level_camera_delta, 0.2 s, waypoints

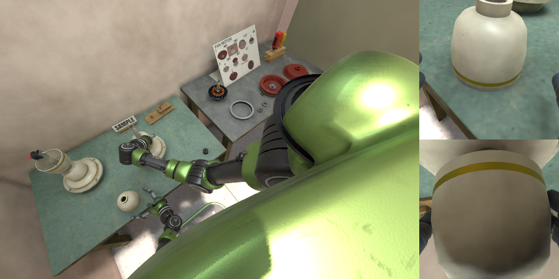R -376 799 430, -39 79 48, -78 0 -63, 99, tips 0 -58 146, 12 59 147, -12 57 147. L -367 905 117, -94 28 18, 18 -1 98, 126, tips 0 73 146, 12 -72 147, -12 -72 147. Base. Camera 951, 0 87 49, 100 0 0

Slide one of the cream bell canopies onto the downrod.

R501534499500500500485t500509501i500493501m500491501 Lt500500500i500500500m500500501 B500500500
